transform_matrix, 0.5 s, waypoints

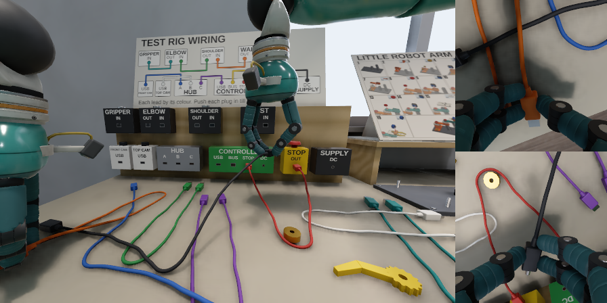R 463 -143 130, 8 -8 -99, 67 75 0, 9, tips 0 -13 145, 12 13 146, -12 12 146. L 383 206 31, -6 9 -99, -73 -68 -2, 8, tips 0 13 144, 12 -13 145, -12 -12 146. Base. Head -9 9. Camera 188 -15 171, 97 -16 -16, -16 -99 0
right matrix: -0.741 0.667 0.083 0.463 0.662 0.745 -0.080 -0.143 -0.115 -0.004 -0.993 0.130; gripper: 0.009; thumb: 0.000 -0.013 0.145; index: 0.012 0.013 0.146; middle: -0.012 0.012 0.146
left matrix: 0.677 -0.733 -0.059 0.383 -0.728 -0.680 0.086 0.206 -0.104 -0.015 -0.995 0.031; gripper: 0.008; thumb: 0.000 0.013 0.144; index: 0.012 -0.013 0.145; middle: -0.012 -0.012 0.146
base: 0.000 0.000 0.000
head: -0.164 0.161

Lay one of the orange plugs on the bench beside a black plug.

right matrix: -0.741 0.667 0.083 0.463 0.662 0.745 -0.080 -0.144 -0.115 -0.004 -0.993 0.129; gripper: 0.000; thumb: 0.000 0.005 0.136; index: 0.012 0.000 0.140; middle: -0.012 -0.002 0.140
left matrix: 0.398 -0.916 -0.042 0.407 -0.910 -0.401 0.104 0.223 -0.112 -0.003 -0.994 0.051; gripper: 0.000; thumb: 0.000 -0.006 0.135; index: 0.012 0.000 0.140; middle: -0.012 0.005 0.139
